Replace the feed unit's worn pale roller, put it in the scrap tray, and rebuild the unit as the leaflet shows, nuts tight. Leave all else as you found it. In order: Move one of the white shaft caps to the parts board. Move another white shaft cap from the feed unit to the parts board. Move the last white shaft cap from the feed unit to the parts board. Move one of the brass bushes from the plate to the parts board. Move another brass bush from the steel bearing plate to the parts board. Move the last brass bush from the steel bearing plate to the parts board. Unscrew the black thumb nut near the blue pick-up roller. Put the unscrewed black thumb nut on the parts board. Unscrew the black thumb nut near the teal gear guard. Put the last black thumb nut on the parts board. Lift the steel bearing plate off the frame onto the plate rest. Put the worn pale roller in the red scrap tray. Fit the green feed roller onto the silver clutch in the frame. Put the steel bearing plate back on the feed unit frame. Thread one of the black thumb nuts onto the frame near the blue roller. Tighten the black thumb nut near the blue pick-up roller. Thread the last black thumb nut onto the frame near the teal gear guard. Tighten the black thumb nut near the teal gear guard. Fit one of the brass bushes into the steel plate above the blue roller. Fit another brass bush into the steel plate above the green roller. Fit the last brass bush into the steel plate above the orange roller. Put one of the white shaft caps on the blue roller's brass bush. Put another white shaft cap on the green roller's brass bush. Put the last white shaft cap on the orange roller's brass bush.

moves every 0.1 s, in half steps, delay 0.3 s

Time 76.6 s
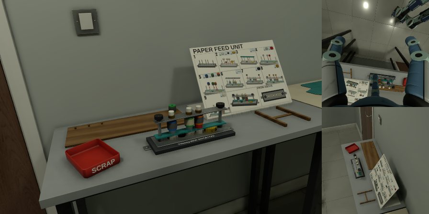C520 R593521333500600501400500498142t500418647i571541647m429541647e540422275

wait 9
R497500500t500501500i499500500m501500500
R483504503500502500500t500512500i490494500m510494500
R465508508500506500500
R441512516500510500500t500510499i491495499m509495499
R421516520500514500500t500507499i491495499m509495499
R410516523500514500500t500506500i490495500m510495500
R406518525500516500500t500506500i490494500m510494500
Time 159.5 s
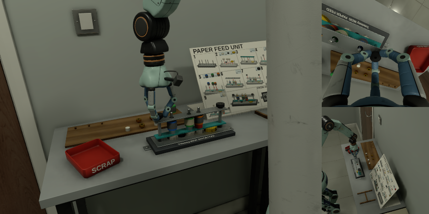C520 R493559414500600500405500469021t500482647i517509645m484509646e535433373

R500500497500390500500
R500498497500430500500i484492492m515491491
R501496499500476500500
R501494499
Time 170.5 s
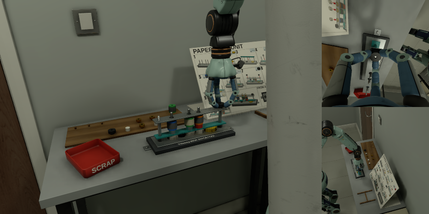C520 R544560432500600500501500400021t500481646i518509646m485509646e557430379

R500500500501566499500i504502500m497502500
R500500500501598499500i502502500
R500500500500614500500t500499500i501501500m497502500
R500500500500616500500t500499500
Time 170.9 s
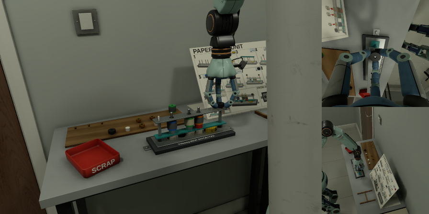C520 R544560432500600500481500402028t500477647i520510646m482511647e557430379

R500500500500616500500m498501500
R500500500500616500500i500501500
R500500500500616500500
R500500500500614500500
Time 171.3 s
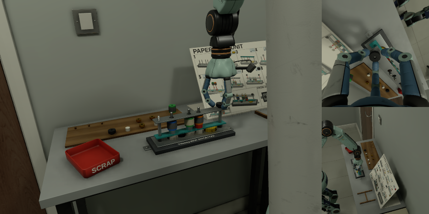C520 R544560432500600500420500440032t500476647i521512647m480512647e557430379

R500500500501616499500
R500500500501616499500
R500500500501616501500
R500500500501616501500
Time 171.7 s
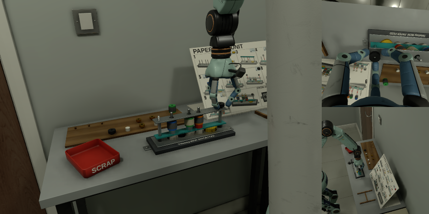C520 R544560432500600500403500523033t500475647i521513647m479513647e557430379

R500500500500616500500
R500500500500616500500
R500500500500616500500
R500500500500616500500
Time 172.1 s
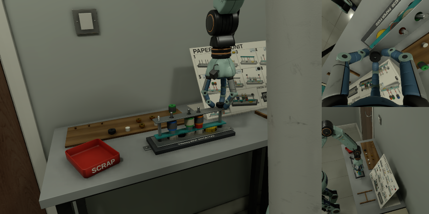C520 R544560432500600500455500589033t500475647i521513647m479513647e557430379

R500500500501616499500
R500500500503616500500
R500500500501614501500
R500500500500616500500
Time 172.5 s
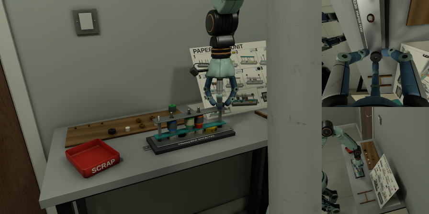C520 R544560432500600499540500591033t500475647i521513647m479513647e557430379

R500500500500616500500
R500500500501614499500
R500500500501616499500
R500500500501616501500
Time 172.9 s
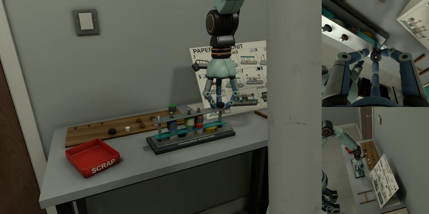C520 R544560432500600500596500527033t500475647i521513647m479513647e557430379

R500500500501616501500
R500500500500608500500
R500500500500566500500
hold
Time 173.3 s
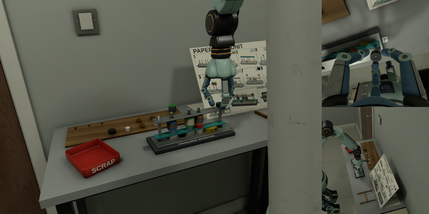C520 R544560432500600500583500444033t500475647i521513647m479513647e557430379

R500500500500504500500
hold
hold
R500500500500496500500t500505500i496497500m504497500
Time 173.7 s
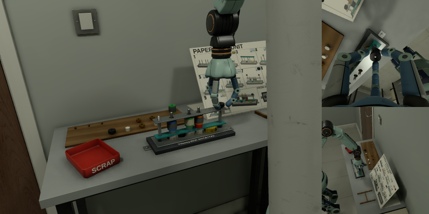C520 R544560432500600500544500410033t500475647i521513647m479513647e557430379

R500500500500492500500
R500500500500490500500t500505500i496497500m505497500
R500500500500482500500t500505500i495497500m505497500
R500500500500446500500t500500499i500500499m505497500
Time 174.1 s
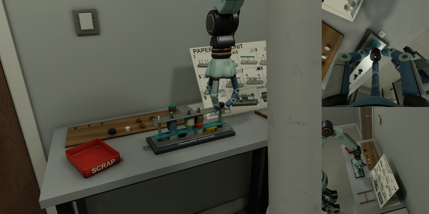C520 R544560432500600500545500411032t500476647i521512647m479512647e557430379

R500500500499406499500t500504498i496497498m504498498
R500500500499386499500t500509496i490493495m510495494
R499500501500382500500t500514495i484490492m516492491
R500500500500384500500t500514494i483489491m517491491
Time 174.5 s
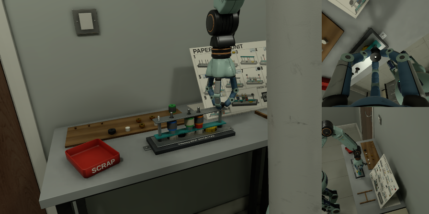C520 R544560432500600500563500422024t500480647i518511647m483509648e557430379

R500498500500384500500t500512494m517491490
R500498500499382501500i484488491
R500500500499382501500
R499498501500382500500
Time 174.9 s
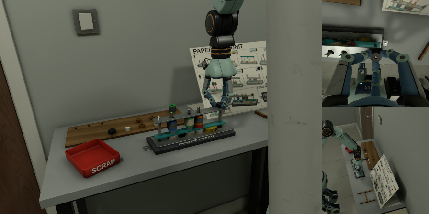C520 R544560432501600500600499498022t500482646i517511646m484509647e557430379

R499498501500384500500
R499498501499384499500
R499498501499382499500
R497498500499384501500i486488491m518493490
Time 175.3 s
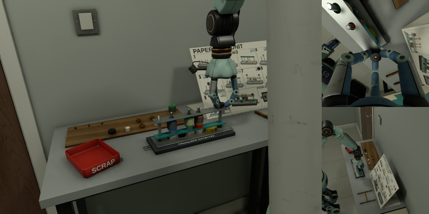C520 R544560432500600500556500583021t500482646i516511646m483509646e557430379

R499498499499382501500
R499498499500384500500
R497498500500384500500
R499498499499384499500
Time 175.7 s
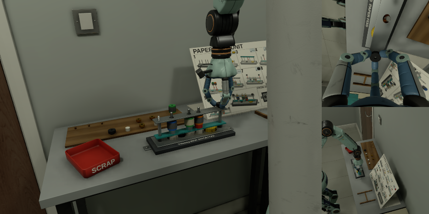C520 R544560432500600500482500598021t500481646i516510646m483508646e557430379

R499498499499382499500
R499498499500382500500
R499498499500382500500
R499498499499384499500
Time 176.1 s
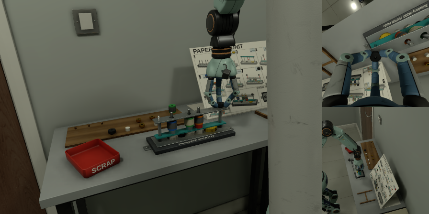C520 R544560432500600500413500549021t500481646i517510646m484509646e557430379

R499498499499384499500
R500498497499382501500
R500498497499384501500
R500498497500384500500
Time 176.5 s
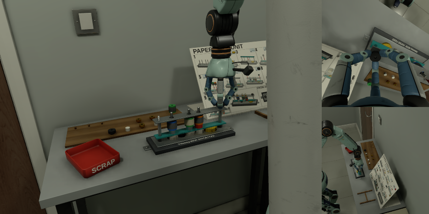C520 R544560432500600500407500464021t500481646i517509646m484509646e557430379

R500498500500390500500
R500498500500432500500m516493492
R500498500500476500500
hold
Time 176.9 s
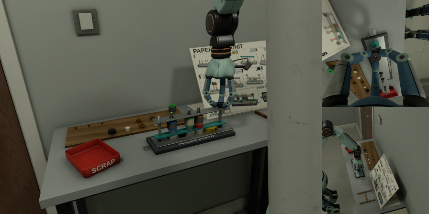C520 R544560432500600500469500405021t500481646i517509646m485509646e557430379

hold
hold
hold
hold
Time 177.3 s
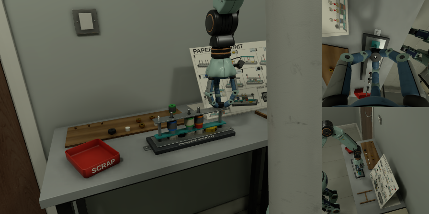C520 R544560432500600500500500400021t500481646i517509646m485509646e557430379

R500496500
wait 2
R500498500500504500500t500510496i488492494m512494494
R500498500500508500500t500503499i496497498m504498498
R501496499500516500500t500499500i501501500m499500500
R501498499500530500500t500497500i502502500m497501500
R500498500500564500500t500496500i503502500m496502500
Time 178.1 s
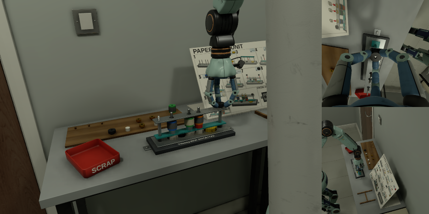C520 R544560432500600500498500400022t500481646i518509646m485509646e557430379

R500500500500598500500
R500500500500612500500m497501500
R500500500500616500500i501501500m498501500
R500500500501616499500t500499500
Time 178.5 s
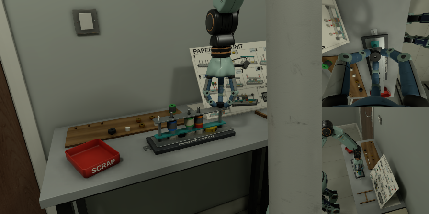C520 R544559432500600500462500407029t500477647i520511647m482511646e557430379

R500500500501618499500m499501500
R500500500500616500500
R500500500501616501500
R500500500501614501500
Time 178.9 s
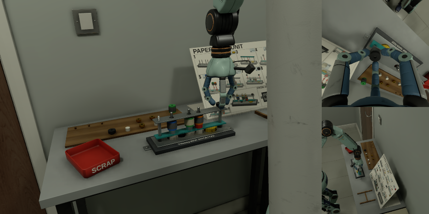C520 R544559432500600500405500470033t500476647i522512647m479512646e557430379

R500500500500616500500
R500500500500616500500
R500500500500616500500
R500500500500616500500
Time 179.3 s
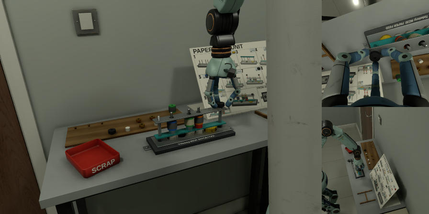C520 R544559432500600500416500554034t500475647i522512647m479513646e557430378

R500500500500616500500
R500500500500616500500
R500500500501614499500
R500500500501616499500
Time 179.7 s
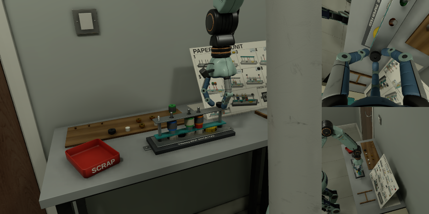C520 R544559432500600500488500599034t500475647i522512647m479513646e557430379

R500500500501618501500
R500500500501618501500
R500500500500616500500
R500500500501614499500
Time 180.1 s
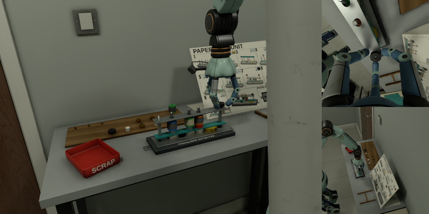C520 R544559432500600500568500573034t500475647i522512647m479513646e557430379

R500500500501616499500
R500500500501614501500
R500500500501616501500
R500500500500616500500
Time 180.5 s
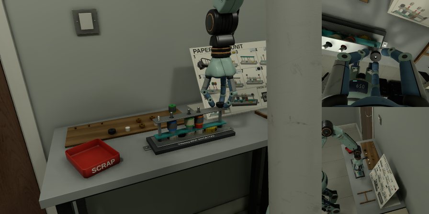C520 R544560432500600500600500495034t500475647i522512647m479513646e557430379

R500500500500606500500
R500500500500568500500
hold
R500500500500504500500
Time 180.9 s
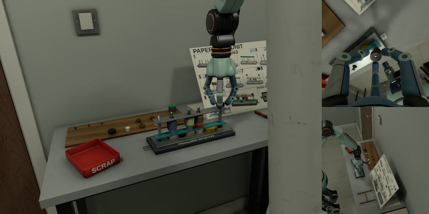C520 R544560432500600500561500420034t500475647i522512647m479513646e557430379

hold
hold
hold
hold
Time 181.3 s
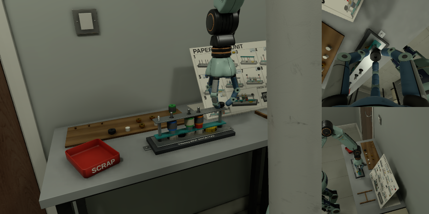C520 R544559432500600500543500410034t500475647i522512647m479513646e557430379

hold
R500502500
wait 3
R500500500500496500500t500505500i495498500m504497500
R500500500500494500500
R500500500500492500500t500505500i495498500
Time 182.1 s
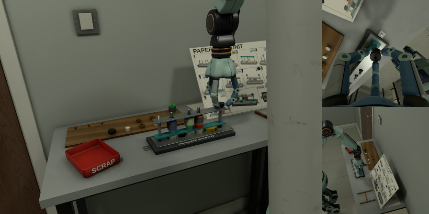C520 R544560432500600500543500410034t500475647i522512647m479513646e557430379

R500500500500482500500t500505500i495497500m504498500
R500500500500444500500t500501500i499500500m504498500
R499500499499404499500t500502499i498498499m501499500
R499500499499386499500t500507497i492494495m507496496
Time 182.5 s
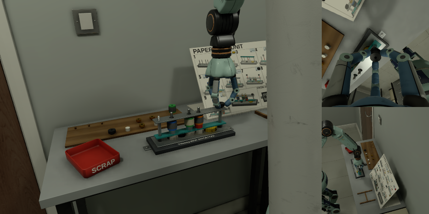C520 R544560432500600500547500412026t500479647i518511647m482510646e557430379

R500500500500384500500t500512495i485490492m513493493
R500500500500384500500t500514494i482488490m516492491
R500500500500382500500
R500500500499384501500
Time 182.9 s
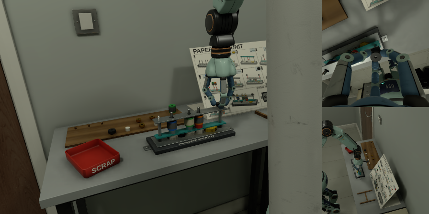C520 R544560432501600500589499455024t500480647i518511647m483509647e557430379

R500498500499382501500i484487490
R500498500500382500500
R500500500500382500500
R499500501499382499500
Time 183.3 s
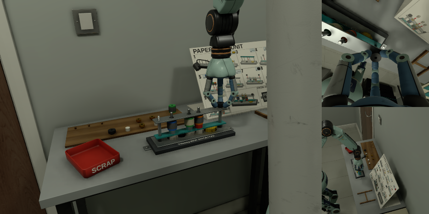C520 R544560432500600500592500540022t500482647i516511647m484509646e557430379

R499498501499384499500
R497498500500384500500t500513494m517493491
R499498499499384501500
R500498500497382500500
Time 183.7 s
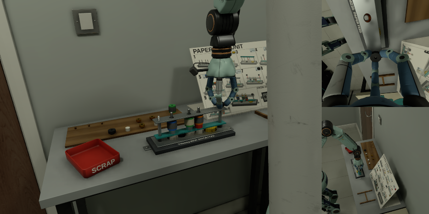C520 R544560432500600500527500596021t500482647i516511646m483509646e557430379

R497500500500382500500
R497498500500382500500
R499498499500384500500i485488491m517494491
R499500499500384500500
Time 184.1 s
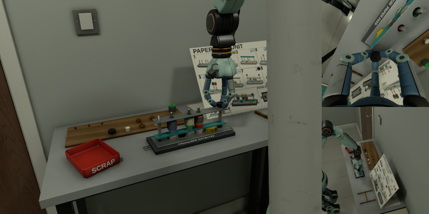C520 R544560432500600500442500582021t500482647i516511646m483509646e557430379

R499498499499382499500
R499498499499382499500
R499498499500384500500
R500498497499384501500
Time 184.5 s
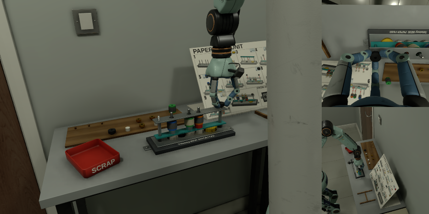C520 R544560432500600500400500507021t500481647i516510646m484509646e557430379

R500498497499382499500
R499498499500382500500
R500498497500390500500
R501498499500432500500
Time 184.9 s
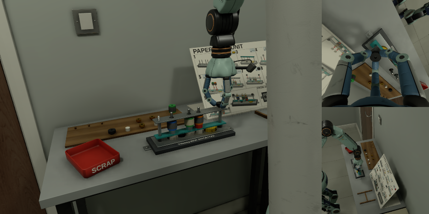C520 R544560432500600500440500420021t500481647i517510647m484509646e557430379

hold
Rm515493492
R501498499500500500500t500510495i489492494m510496495
Rt500508496i491493495m508496496
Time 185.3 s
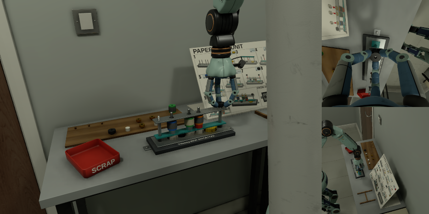C520 R544560432500600500498500400021t500481647i517509647m485509646e557430378

R501498499500502500500t500503499i497498499m503499499
R500500500500508500500t500499500i501500500m500501500
R500500500500518500500t500497500i503502500m498502500
R501500499500532500500t500495500i504502500m496502500
R500500500500564500500t500495500i504503500m495503500
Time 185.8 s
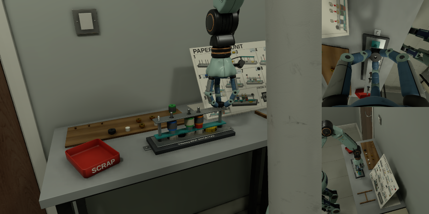C520 R544560432500600500498500400023t500480647i518510647m484510646e557430378

R500500500500598500500t500497500i502502500m497501501
R500500500500612500500
R500500500500616500500
R500500500500616500500
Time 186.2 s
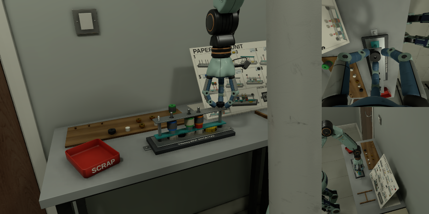C520 R544560432500600500461500408033t500475647i522512647m480512646e557430378

R500500500500616500500
R500500500500616500500
R500500500501616499500
R500500500501616499500m499500500
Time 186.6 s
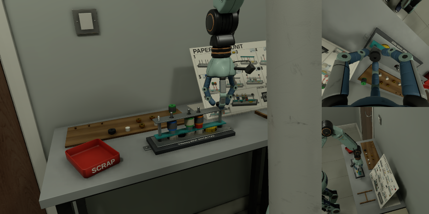C520 R544560432500600500405500470034t500475647i522513647m479512647e557430379

R500500500501616501500
R500500500501616501500
R500500500500616500500
R499500501500616500500
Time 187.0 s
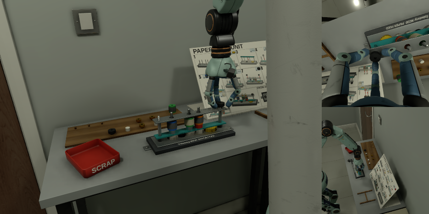C520 R544560432501600500416501554034t500475647i522513647m479512647e557430379

R500500500500616500500
R500500500500616500500
R500500500503614500500
R500500500503616500500
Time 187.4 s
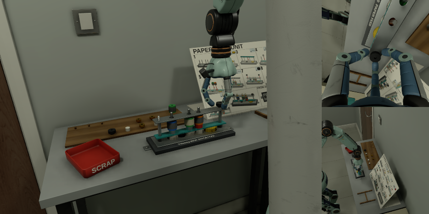C520 R544560432500600500489500599034t500475647i522513647m478512647e557430379

R500500500500616500500
R500500500500614500500
R500500500500614500500
R500500500500616500500
